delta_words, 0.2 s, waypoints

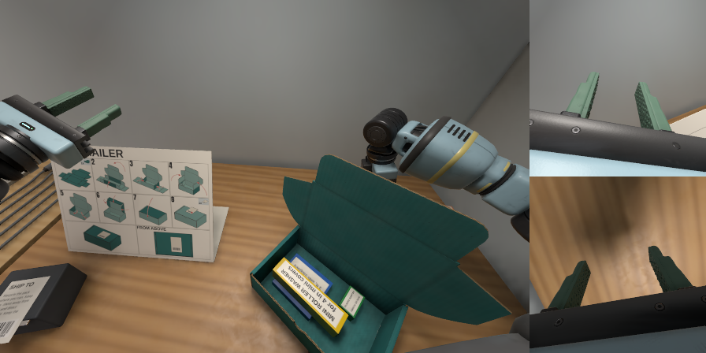R 337 414 397, 28 96 -5, -19 0 -98, 75. L -307 137 354, 38 -13 92, 84 47 -28, 47. Base. Head -8 42. Camera 1327, 0 67 74, 100 0 0

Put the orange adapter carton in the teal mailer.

R near 1 ccw 1 L right 28 down 11 away 17 tipnear 11 ccw 2 tipright 12 B500500500 E499500
